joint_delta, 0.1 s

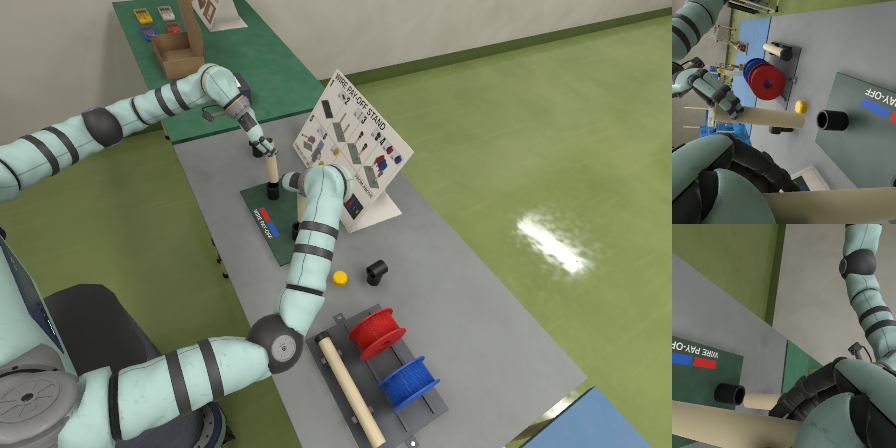R joints 78 34 -34 68 119 -88 -64, 634 -45 217, 55 27 -79, -44 90 0, 22, tips 13 21 104, 18 56 105, 3 55 105. L joints 76 42 -36 62 -110 85 70, 668 143 196, 52 -11 -84, 20 98 0, 22, tips 12 -21 104, 18 -56 105, 3 -54 105. Torso joints 238. Base. Camera 260 -496 833, 47 41 -78, 74 -66 9

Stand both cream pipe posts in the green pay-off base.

R498471505458528473438485t501514496i500491497m500496499 L500500500501500500500485t501487496i500509497m500504498 B500500500
